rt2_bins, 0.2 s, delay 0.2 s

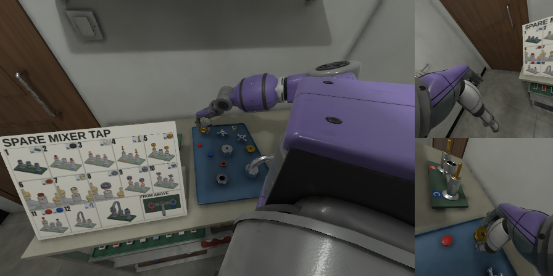R 412 -526 50, 0 0 -100, 97 -23 0, 33, tips 15 22 124, 24 70 126, 6 70 125, -10 42 56. L 401 291 319, 0 0 -100, -100 0 0, 96, tips 15 12 123, 21 -106 124, 4 -106 125, -13 -107 122. Base. Head -60 43. Camera 123 -72 484, 37 -64 -68, -86 -51 0

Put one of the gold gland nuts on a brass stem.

0 148 145 150 128 128 156 208 128 128 128 128 128 128 128 128 128 128 128 128 128 128 128 128 128 128 0 128 128 128 128 128 128 128 128 128 128 128 128 128 128 128 128 128
